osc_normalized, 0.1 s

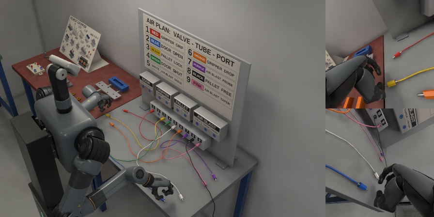R 332 -323 53, 3 -40 -92, 98 -15 9, 8, tips 17 29 107, 25 63 109, 6 44 74, -13 40 66. L 449 436 48, 1 -1 -100, -89 -46 0, 9, tips 17 -28 107, 26 -64 109, 6 -44 75, -13 -40 67. Base. Camera -334 -1164 1485, 47 61 -63, 79 -61 0

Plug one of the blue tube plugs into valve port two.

[0.002, 0.009, -0.014, 0.050, -0.004, -0.002, 0.74, 0.000, -0.024, 0.000, 0.003, 0.026, 0.003, 0.000, 0.000, 0.000, 0.000, 0.000, 0.000, 0.000, 0.000, 0.000, 0.000, 0.000, 0.000, 0.82, 0.000, 0.000, 0.000, 0.000, 0.000, 0.000, 0.000, 0.000, 0.000, 0.000, 0.000, 0.000, 0.000, 0.000, 0.000]
